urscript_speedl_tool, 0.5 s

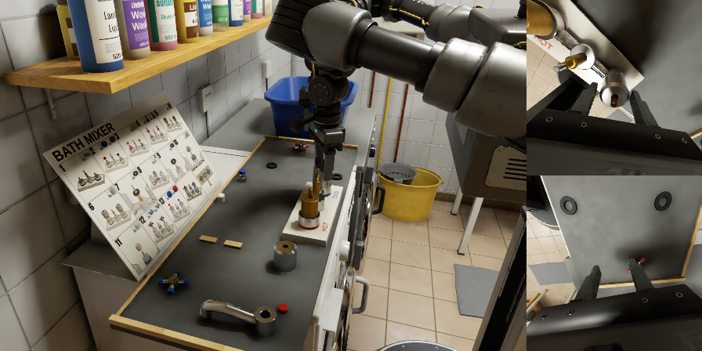R 160 438 1143, -1 100 0, -98 -1 19, 50. L 149 457 893, 0 100 0, -20 0 98, 58. Base. Camera 1407, 0 47 88, 100 1 0

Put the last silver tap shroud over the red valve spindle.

speedl(in_tool([0.000, 0.000, 0.000, 0.00, 0.00, 0.00]), a=5) # right
rq_move(140) # right
speedl(in_tool([0.044, -0.044, -0.121, 0.00, 0.00, 0.00]), a=5) # left
rq_move(110) # left
set_base([0.000, 0.000, 0.000])
